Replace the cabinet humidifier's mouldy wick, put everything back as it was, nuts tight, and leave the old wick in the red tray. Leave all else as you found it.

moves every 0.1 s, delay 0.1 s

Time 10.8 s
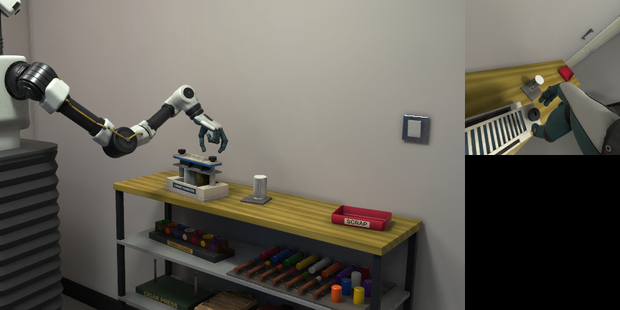C511 R482594767500600500598500481048t515515624i524579625m507579625r491540566l479539560e403579724

hold
R499498500500501499500
hold
R499498500500500500500
hold
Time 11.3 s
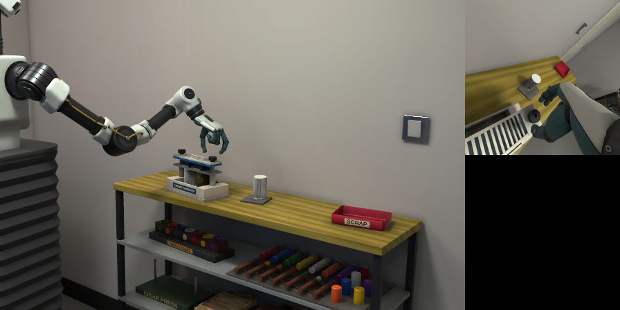C511 R483594767500600500597500477049t515515624i524579625m507579625r491540566l479539560e402579725

R498498499
R498502499t500505500i500495500m500495500
R497509499
R497515499t500505500i500495500
R497515499t500504500i500495500m500495500
R498510499t500504500i500495500
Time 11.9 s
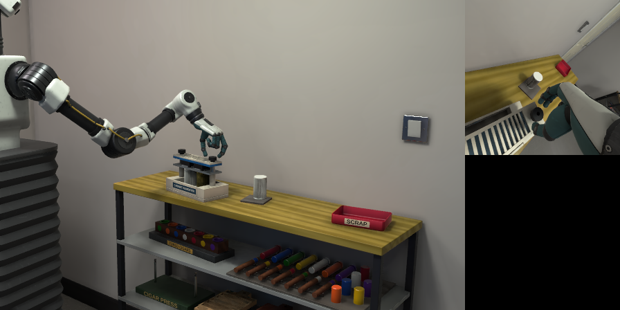C511 R482599767500600500597500478038t515520624i524573625m507573625r491540566l479539560e401581724

Rt500504500i500495500m500495500
R499499500t500504500i500495500m500495500
Rt500504500i500495500m500495500
Rt500504500i500495500m500495500
Rt500504500i500499500m500495500
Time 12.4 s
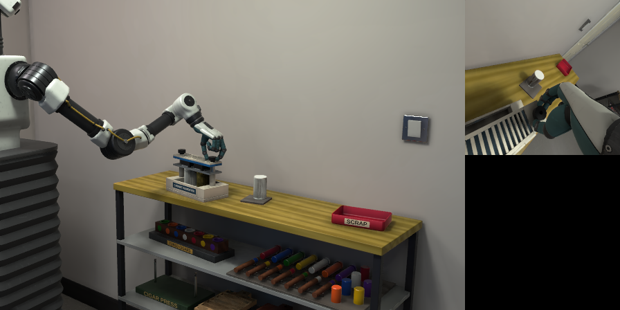C511 R483601767500600500597500477025t515525625i524566626m507565626r491540566l479539560e401582723

Rt500505499i500497499m499498499
Rt501515496i499493498m499494497r499500497l500500498
Rt502523492i498488496m499490495
Rr500500497l501500497
R499497499500488500500t502523493i498488497m500489496r500500497l501501497
R499497499500467500500m500488496r500500497
R499497499500448500500i499487497r500500497l500500498
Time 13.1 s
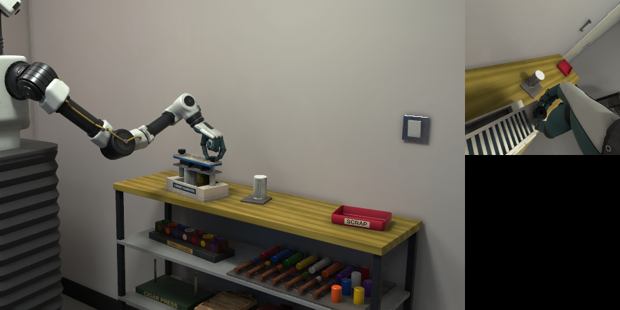C511 R483601767500600500599500487022t516527624i523565625m506565625r490540562l479540556e402583719

R498498499500440500500t501526491i499486496m499488495r500500497l500500498
R498498499500439500500l500500498
R498498499500441500500r500501497l500501498
R498498499501444500500m500488495l500501498
R498498499501447500500
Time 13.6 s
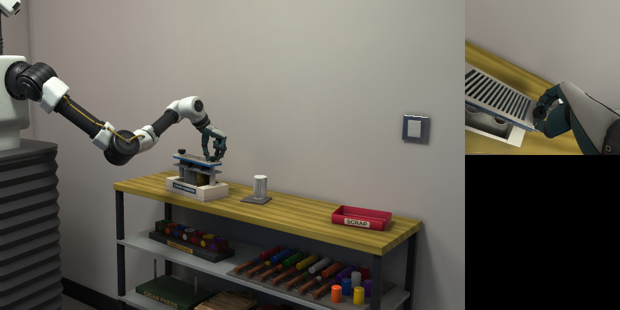C511 R483601767500600499568501573022t516528624i525564626m505564625r490541558l479540553e411577697

R498497499501451500500
R498497499501465500500i497487495r500501499l500501499
R498497499501483500500
hold
R498497499r499501499
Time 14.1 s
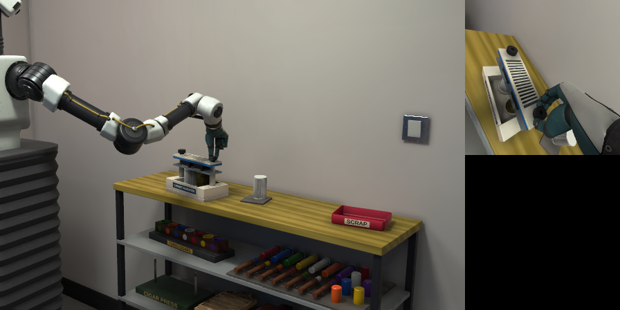C511 R483601767500600500518500598022t516528624i524564625m506565625r490542557l478542551e416570699

hold
Rt500516496i499492498m500492497r500501500
R498498499t500503500i500499500m500499500r501500500
R498499499t500498500i500502500m500502500
R498498499t500497500i500504500m500504500r500499500
R498498498t500493500i500507500m500507500r500499502l500499501
R498498497t500491500i500510500m500510500l500500503
R494498495499502500500t500494500i500507500m500507500r500499506l501498505
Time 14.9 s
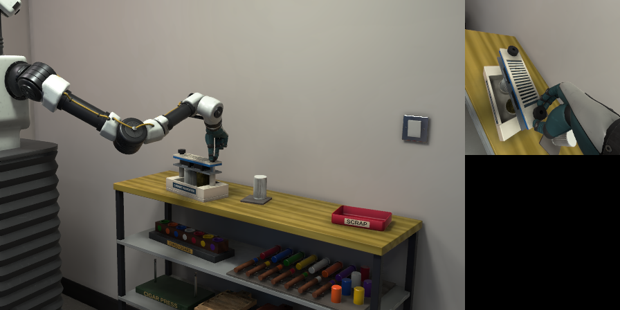C511 R482601766500600500518500598034t515522625i524571626m506571626r491541557l478541552e416570698

R481498491499507500500m500503500r499499504l500499503
R472498485500512500500l501498504
R474498478501515500500r500500502
R486499474500515501500m500493499r500500502l501499503
R504499474499515501500m499488498r500500502l500500502
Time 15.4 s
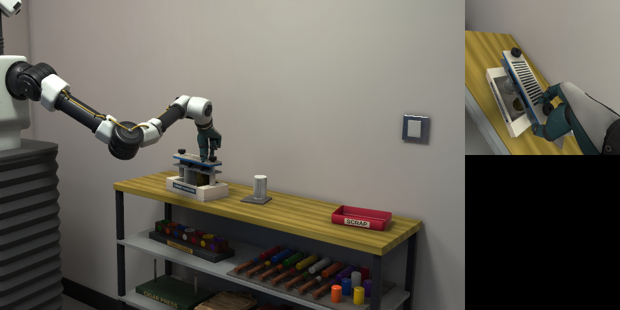C511 R474600761501600501532499595048t515518624i524576626m508586627r490540563l479539558e415570678

R520499478499516500500m497486498r500500502
R531499489500517499500m496491498r500500502l500500501
R528502505500517500500r500500502
R516500521500516500500i500501500m500502501
R500498531499516500500m500505501
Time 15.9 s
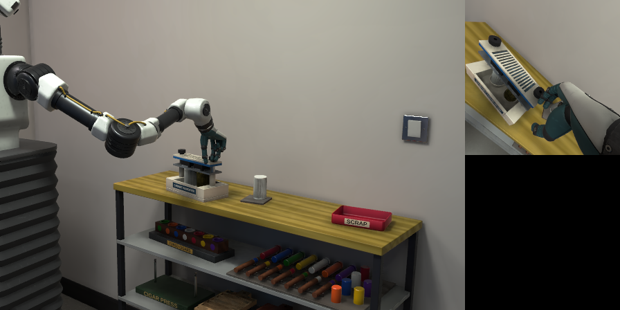C511 R483601755500600500555499583039t515518624i523573625m506570624r490540566l479539560e414572682

R483497534499516500500i500504500
R471497530500515500500
R464498517500515500500
R467498501500515500500i501498500
R476499485500515500500m501493499
